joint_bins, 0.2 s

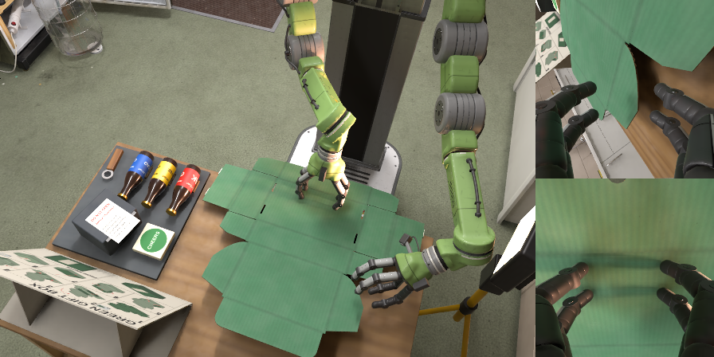R joints -32 -9 40 74 135 115 82, 472 10 774, 22 0 -97, 0 100 0, 79, tips 18 -48 147, 18 47 146, -18 47 146, -18 -48 146. L joints 18 36 13 35 82 -87 -74, 718 192 841, 46 -69 -55, -11 58 -81, 64, tips 18 41 147, 18 -40 147, -18 -40 147, -18 40 147. Torso joints 681. Base. Camera 1184 131 1910, -52 -20 -83, -35 94 -1

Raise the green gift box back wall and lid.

127 125 127 132 129 123 132 164 128 128 128 128 128 128 128 128 128 128 128 128 128 132 125 125 129 130 125 131 128 128 128 128 128 128 128 128 128 128 128 128 128 128 128 128
